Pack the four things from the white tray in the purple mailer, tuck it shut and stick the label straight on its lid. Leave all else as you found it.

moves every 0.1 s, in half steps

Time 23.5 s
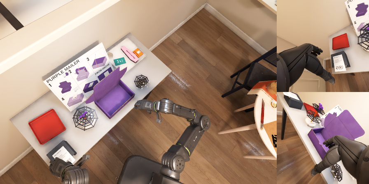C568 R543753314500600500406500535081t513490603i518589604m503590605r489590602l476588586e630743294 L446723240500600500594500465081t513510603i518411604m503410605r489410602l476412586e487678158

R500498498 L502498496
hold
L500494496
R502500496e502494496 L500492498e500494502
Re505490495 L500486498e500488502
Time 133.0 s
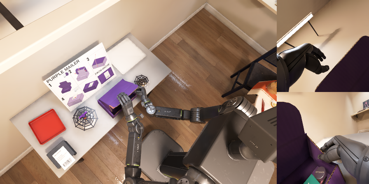C568 R530771357417533545542483589000t513532605i519544606m503541603r490539601l478542591e627741304 L507730328443526578496594466022t512478604i517443606m503443605r490443602l477441592e527729211

L484504520
hold
hold
hold
L507506493t500498500i500503500m500502500r500501500l500501500
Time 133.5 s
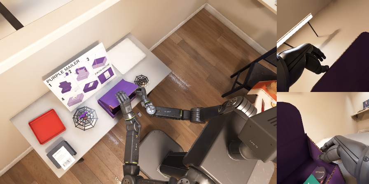C568 R531771357417533545542483589000t513532605i519544606m503541603r490539601l478542591e627741304 L506730330443525578494594466022t512478604i517443606m503443605r490443602l477441592e526728214

L514514486t500495500i500507500m500505500r500504500l500505500
L518522480m500505500
L521524478t500496500i500507500m500505500r500504500l500505500
L523528479502498500500t500496500i500507500m500505500r500504500l500505500
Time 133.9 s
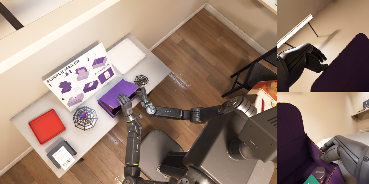C568 R531771357417533545542483589000t513532605i519544606m503541603r490539601l478542591e627741304 L508733328443525578495594466012t512473604i517449606m504448605r490446602l477445592e527729212

L523530479t500497501i500507500m500505500r500504500l500505500
L520534480t500497500i500507499m500506499r500504500l500505500
L518536484t501497501m500506500r500504500l500506500
L516540486t501496500m500505500r500504500l500506500
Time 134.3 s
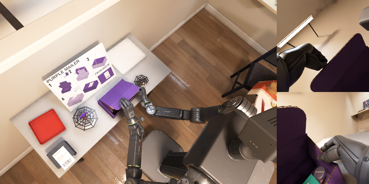C568 R530771357417533545542483589000t512531605i519544605m504540603r490539601l478542591e627741304 L511738324442524578495594467000t511465604i518457606m504455605r490451602l477452592e529730210

Rt496519492i498493497m501491494 L514540488t501499500m499500500r500505500
L509542491t502497499i500504499m500501499r500506500
L507542493t502497499m500502499
L505544495
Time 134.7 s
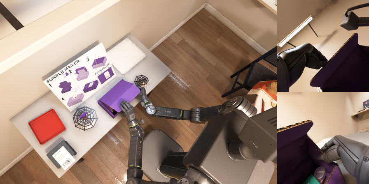C568 R530771357417533545542483589000t512531605i517544605m503540603r490539601l478542591e627741304 L513745322442524578495594467000t511463604i518457606m503456605r490457602l477456592e530731210

L502542496
L500542498
L500542502
L500542504
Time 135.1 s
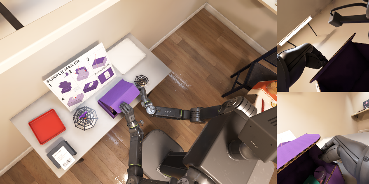C568 R530771357417533545542483589000t512531605i517544605m503540603r490539601l478542591e627741304 L513752322442524578495594467000t511462603i518457606m503456606r490458602l477456592e531732212

L502542504t502497499i499505498
L502538504t502497499i499506498m500503499
L502532504t502500500i499504499m500502499
Lt502498499i499506498m501503498
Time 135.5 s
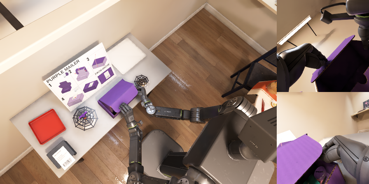C568 R530771357417533545542483589000t512531605i517544605m503540603r490539601l478542591e627741304 L513759323442524578494594467000t511460603i518456606m503455606r490458602l477456592e533732216

hold
Li500505498
Lt501501500i500503499m500502499
hold
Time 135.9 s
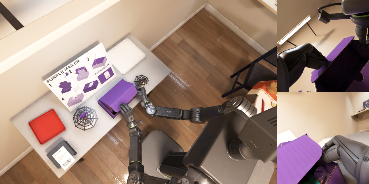C568 R530771357417533545542483589000t512531605i517544605m503540603r490539601l478542591e627741304 L513760323442524578495594467000t511461603i518458606m504456605r490458602l477456592e533733217

hold
Lt501497499i500503499m500503499
Rt498510497i500496499m501495497
Rt500499500i500499500m500499500 L500500498t501498499
Ri500501500m500501500r500501500l500501500
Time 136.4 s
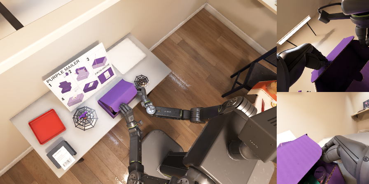C568 R530771357417533545542483589000t512530605i517544606m503541603r490539601l478542591e627741304 L513760323442524578495594467000t511461602i519458605m503456605r490458602l477456592e533733217

Rt500499500i500502500m500502500r500502500l500502500 L502498498
R502498496t500499500i500503500m500503500r500503500l500503500 L502498498t501498499
Rt500498500i500503500m500503500r500504500l500504500 L502498498
R509500493t500494499i500508499m499509501r500508500l500508500
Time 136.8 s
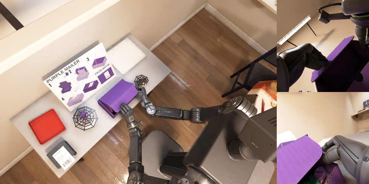C568 R531771357417533545541483589004t512528605i517547606m503543603r490542600l478545591e627741304 L513759323442524578495594467000t511462602i519458605m503456605r490458602l477456592e533733216

R520500488t500496500i500507500m500509502r500509501l499508500 Lt501498499
R533500480m500508502r499510502l499507501
R542500473t501500500l499506501 Li500502499
R549498478i501500500 Lt500501500i500501500m500502499
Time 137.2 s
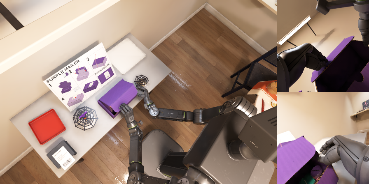C568 R536771353417533545541483590016t512524605i517554606m503553605r489553602l477554592e632741302 L513759323442524578495594467000t511462602i519459605m503456605r490458602l477456592e533733216

R555494494
R556488517500498498500
R552482534503494492500m500501500 Lt501498499i500502499
R535478540508486485500
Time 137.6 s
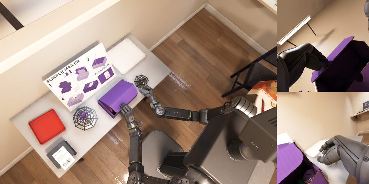C568 R545769356417535543539482590016t513525605i518553605m503553605r489554602l477556592e642742303 L513759323442524578495594467000t511462602i519459605m503457605r490458602l477456592e533733216

R513474540511480477500
R496472538513474471500 L500498500
R484472536514470467500 Lt501499499i500499500
R480472534514470465500 Lt501498499i499500500
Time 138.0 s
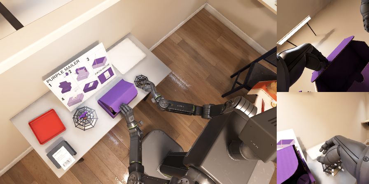C568 R544766362418546533521470593016t513525605i518553605m503554605r489554602l477556592e647740310 L513759323442524578495594467000t511462601i519460605m503457605r490458602l477456592e533733216

R476472533514470465500 Lt500501501i500498501
R472472531512470465500e501478575 Lt500501501
R468472530512470465500e496472582 Lt500499500i501500500
R464472528512470463500 Lt501498499i500502499
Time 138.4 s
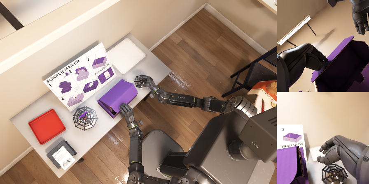C568 R539761368424560524497461592016t513525605i518553605m503554605r489554602l477556592e647737322 L513759323442524578495594467000t511462602i520458606m503457605r490458602l477456592e533733216

R458472527512470463500
R449470526510472463500
R439470523510472463500 Li499502499
R431470520509472461500 Lt501498500i498503499
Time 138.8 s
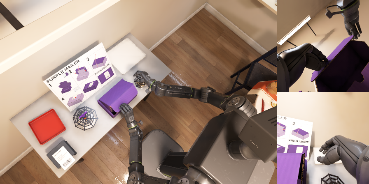C568 R532758371434573517476458587016t513525605i518553605m503554605r489554602l477556592e641731335 L513759323442524578495594467000t511461601i520458605m503457605r490458602l477456592e533733216

R425470517509472461500
R422474511509472461500
R419480501509472461500e411446552 Lt502498500i499504499
R417488486507472461500e403448537
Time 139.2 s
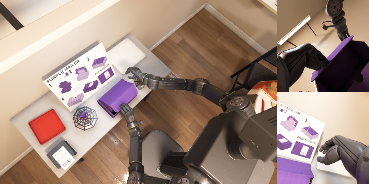C568 R517754373452587512450462578016t513525605i518553605m503554605r489554602l477556592e628723346 L513759323442524578495594467000t511460602i519457606m503456605r490458602l477456592e533733216

R415498472507472461500e397450520 Lt502498500
R413508453506472463500e391456499 Lt502497500i498505498
R409520437506472463500
R406528422504470462500 Li499505498
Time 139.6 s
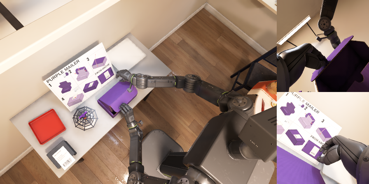C568 R502757365471595509431473567016t513525605i518553605m503554605r489554602l477556592e610715347 L513759323442524578495594467000t510460602i517457606m503456606r490458602l477456592e533732216

R405534416504470462500 Lm501503499
R417536418504474468500
R440540424503482478500
R465538439501490488500
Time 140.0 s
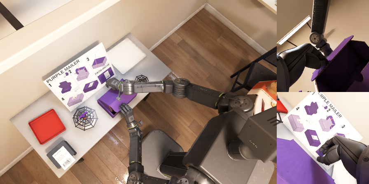C568 R489764352487599508418485556016t513525605i518553605m503554605r489554602l477556592e590709336 L513759323442524578495594467000t511459602i518457606m504455606r490458602l477456592e533732216

R485528458
R495518477500498498500
hold
hold
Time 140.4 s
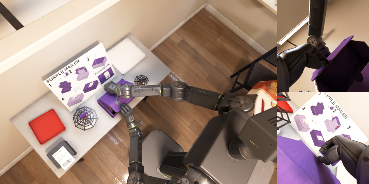C568 R488767348488599508417486554015t512526604i518553605m503554605r489554602l477556592e586709331 L513759323442524578495594467000t511460602i518457606m504455606r490458602l477456592e533732216

hold
hold
R502502500t500498500 L498504504498502500500
R504504500500502500500 L495510507t502501501i499503499m500503499
R504504500 L488514513496500498500
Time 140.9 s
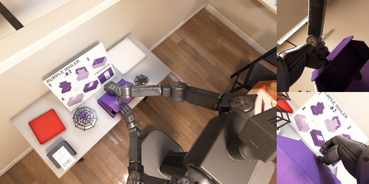C568 R488768348488599508417486555014t512527604i518553605m503554605r489554602l477556592e586709331 L513760323443525578495594466000t511460603i518457606m503455606r490458602l477456592e533732216

R504504500t500497501 L486516516496500498500
R504504500t500496501 L482518520496500498500t502501500i500504499
R504506498t500495501 L479518522494500497500
Rt500494501 L482520520495500495500t502499499
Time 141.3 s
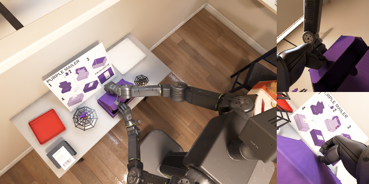C568 R488768348489599508418486555013t513528604i518553605m503554605r489554602l477556592e586709331 L510763326443528578496593464000t511462603i519458606m503456606r490458602l477456592e533732220

R506508497 L484522516493500495500t502496499i499505499m500502499
R507508495t500493501 L491526511493500495500m500502499
R509510493t500492502 L498530504491500493500m500502499
R509510493 L500534500491500493500
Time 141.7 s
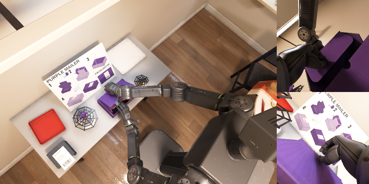C568 R489769347489599508418486555012t512529603i518553605m503554605r489554602l477556592e587710331 L508768328444533576499592460000t511461603i518458605m503457605r490458602l477456592e533732223

R509512493t500490502 L502532498491500493500
R509514493 L502524498489500493500
R509516493t501488502 L504516498485500490500t502499500i499503499m500501500
R509516493t501487502 L504508498483500488500t502500500
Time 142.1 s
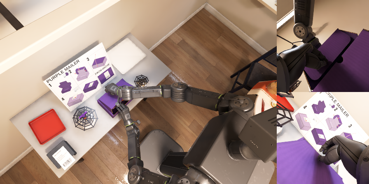C568 R490770346488599508418486555011t512530603i518553605m503554605r489554602l477556592e588711331 L509773327446541574504588453000t511462603i518457606m503457605r490459602l477456592e534732223

R509516495t501486503 L504502496485500490500
Rt501484503 L502498498491500493500i500503499
R506512497t501482503 Lt501499499
Rt502481504 Li500502499
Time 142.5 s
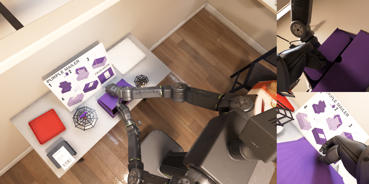C568 R490770346488599508418486555010t512531602i518553605m503554605r489554602l477556592e588712331 L509773326448547571508586449000t511463603i519458606m503458605r490460601l477456592e534732220

Rt502479504
Rt502478504 Lm500499500
Rt502477503 Lt501499500
Rt502476503 L502498500t501501500i500501500m500498500r499497501l500499500
R507516495t502475503 L504500496t501507501i501494501m500493501r500495501l499495500
R507518495t503474503 L507502493t500513501i500488501m499487501r499486501l499489500
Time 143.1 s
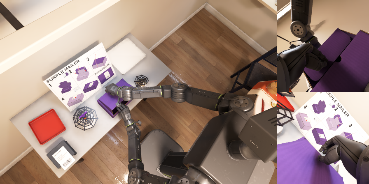C568 R490771346488599508418486555011t512530603i518553605m503554605r489554602l477556592e588712331 L510774326448547571508586449000t512466603i519456606m503457604r490458601l476454592e534733220

R509520493t503473503 L509502491t500515501i501485501m499486501r499488501l500489500
R509520493t503472503 L509502491i499490500m500486502r500489501
R509522493t503471503 L511500491t500505500m500488501r500490501l501494500
R509526493t504469502 L516496484t501503501i499499499m501489501r500489501
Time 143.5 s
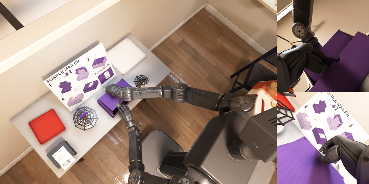C568 R490771346488599508418485555010t512530603i518553605m503554605r489554602l477556592e588712330 L512774324448547571507586449017t511475603i518444606m503447604r490448601l477443592e534733218

R509530493t504468502 L525488475t501504501r500489501l500498500
R511534493t504468502 L533482460496500502500t502504501i499501499r500490501
R509536493t504468502 L530476447489502507500t501501501m500495502r500491501
R506528497 L526478431478504512500m500500501r500498501
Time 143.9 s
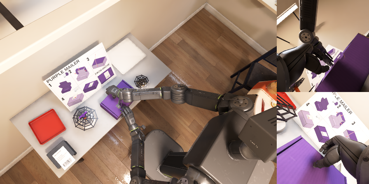C568 R491775345489599508418486555035t514506606i518553605m503554605r489554602l477556592e588713329 L517772317447549569506584445024t513478605i517444605m504438606r490438602l477442592e535733210

R506522497t501493499 L522476416470506519500t500499500m499504500r500504500
R508524497t501498500 L519480412465508522500m499505500r500506500
R506524499t501501500 L512482415463510526500
R506516501t501503500 L503486420463512526500m500502500
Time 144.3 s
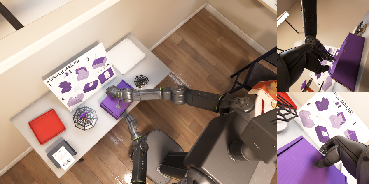C568 R491775344489599507417487555032t513509606i518553605m503554605r489554602l477556592e587713328 L520768302443556561493570429021t513477604i517444605m503443606r490443602l477442592e534729193

R504502502t502506500 L497488425463514526500
R507482509502498500500t502508500e519500528 L492492429464514528500
R514456514502488498500t501510499e528492550 L488492432466514528500
R526442519500478496500t500511499 L486494432466514530500
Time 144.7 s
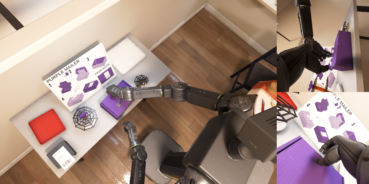C568 R492772345491599507415488552023t514518606i518553605m503554605r489554602l477556592e589713332 L517767289439559553477551417020t513477604i517444605m503444606r490443602l477442592e530721181

R539450525499468492500t498508499 L486494434466516530500
R545468529499460488500t498506499 L483496436466516530500
R546480534498456486500 L477498439466516530500
R544484535498456484500 L473500440468516530500
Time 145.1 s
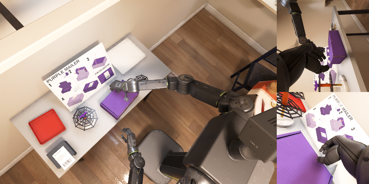C568 R499766350496600505405495532016t513525604i518553605m503554605r489554602l477556592e596710343 L514767278433557548462528412020t513477604i517444605m503444606r490443602l477442592e525711174

R546486536498456484500 L471502442468516530500
R546486536498456484500 L471502442468518528500
R546484534498456484500 L471500442468518528500
R546484534498456486500 L471500442468520528500
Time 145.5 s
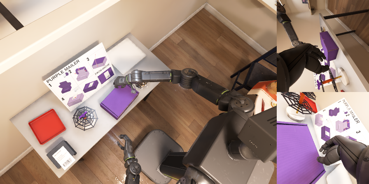C568 R507764356505600505400504507016t512525604i518553605m503554605r489554602l477556592e601705350 L509767268429554544450504414020t513477604i517444605m503444606r490443602l477442592e520701169

R546484534498456486500 L469500442468520528500
R546486534498456484500 L469502442468522528500
R546486534498456484500 L469502440468522528500
R546486534498456484500 L469502438468522528500
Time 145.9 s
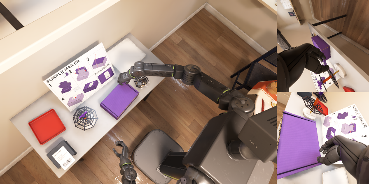C568 R515762362512599507403514481016t512525604i518553605m503554605r489554602l477556592e603701354 L503767258426550544440479423020t513477604i517444605m503444606r490443602l477442592e517691166

R547486532498456486500 L467500438469522526500
R539486527497462488500 L467500436469524526500
R532490522497472490500 L465500435469524525500
R521494513499482494500 L466502433469526525500
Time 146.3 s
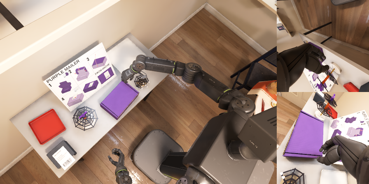C568 R521761367518598508410520461016t512525604i518553605m503554605r489554602l477556592e603699355 L497767247425547546435457438020t513477604i517444605m503444606r490443602l477442592e516682163

L464502431469526525500
R506498503500496498500 L462502427469528525500
L461500425469528523500
L459500423469528523500
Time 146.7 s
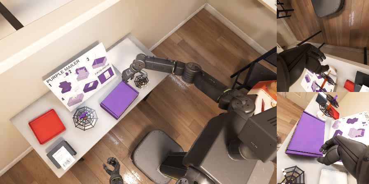C568 R521760367519598509412521458016t512525604i518553605m503554605r489554602l477556592e603698355 L490768235426546550434438459020t513477604i517444605m503444606r490443602l477442592e517674161

L457500420471528523500
L456502414471530523500
L454500410471530523500
L451500406471530523500
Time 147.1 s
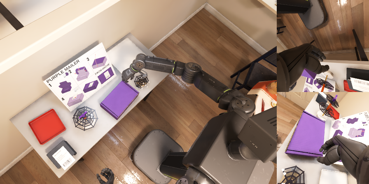C568 R521760367519598509412521458016t512525604i518553605m503554605r489554602l477556592e603698355 L482768221430545555437424482020t513477604i517444605m503444606r490443602l477442592e518668159

Re496500500 L447502403471532523500e498468502
Re496498500 L439504404475532525500e498482502
L427506405479530528500e500496498
L414508413484528532500
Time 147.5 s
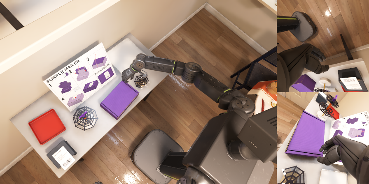C568 R521760367519598509412521458016t512525604i518553605m503554605r489554602l477556592e603698356 L473769207434544560446416502020t513477604i517444605m503444606r490443602l477442592e518664159

L404512426488526537500
L400516444493522541500
L402518462497518542500
L412518475501512540500
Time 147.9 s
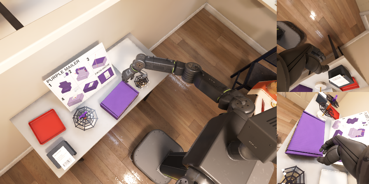C568 R521760367519598509412521458016t512525604i518553605m503554605r489554602l477556592e603698356 L454771196434531569470406513020t513477604i517444605m503444606r490443602l477442592e517672160

L427516487502508534500
L446512494501504528500
L460510497501502522500
L476506499500500516500
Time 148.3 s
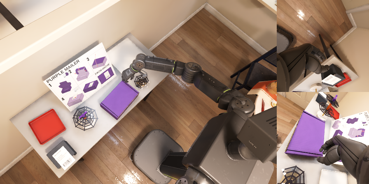C568 R521760367519598509412521458016t512525604i518553605m503554605r489554602l477556592e603698356 L444773194432519571485402513020t513477604i517444605m503444606r490443602l477442592e516681163

hold
hold
hold
hold
hold
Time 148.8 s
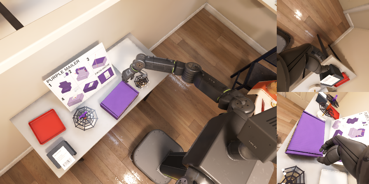C568 R521760367519598509412521458016t512525604i518553605m503554605r489554602l477556592e603698356 L443774194432518571488402513020t513477604i517444605m503444606r490443602l477442592e516683164

hold
R504500500 L506498501
hold
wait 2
L505498513
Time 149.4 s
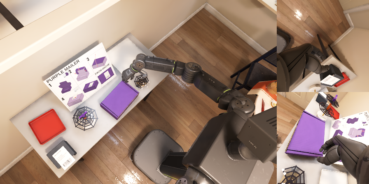C568 R521761368519598509412521458016t512525604i518553605m503554605r489554602l477556592e603698356 L443774194432518571488402513020t513477604i517444605m503444606r490443602l477442592e516682164

L505500525
L508502549
L510506572
L511508592500498500500
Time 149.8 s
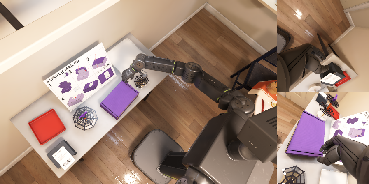C568 R521761368519598509412521458016t512525604i518553605m503554605r489554602l477556592e603698356 L444774201432518571488402513020t513477604i517444605m503444606r490443602l477442592e516683164

L514508606
L515508613
R504498500 L515508611500498500500
L515508598
